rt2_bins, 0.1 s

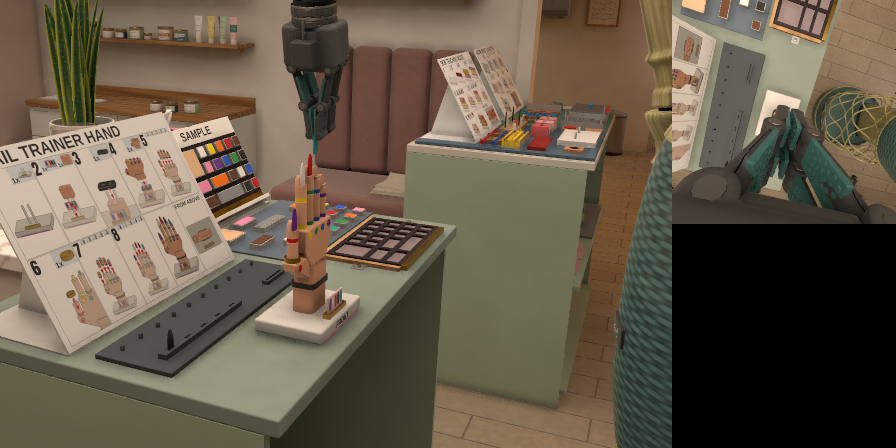R 626 -130 296, -3 -16 -99, -98 18 0, 1. Camera 367 899 481, 21 -93 -30, -97 -23 2

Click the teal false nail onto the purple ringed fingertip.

0 124 126 121 128 128 128 255
